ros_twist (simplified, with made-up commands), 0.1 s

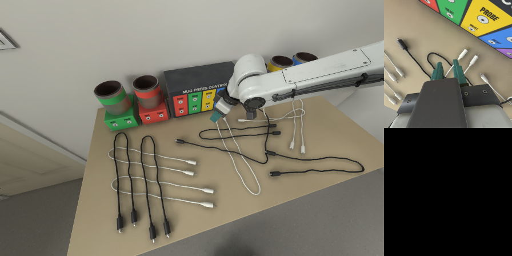R 829 -8 90, 22 19 -96, 65 -76 0, 27. Base. Head -14 54. Camera 513 177 497, 56 -15 -81, -25 -97 0

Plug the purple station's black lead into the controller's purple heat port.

twist: {linear: {x: -0.062, y: 0.257, z: -0.008}, angular: {x: -0.02, y: 0.05, z: 0.70}}
gripper: {position: 0.027}
cmd_vel: {linear: {x: 0.000, y: 0.000}, angular: {z: 0.00}}
head: {pan: 0.00, tilt: 0.00}
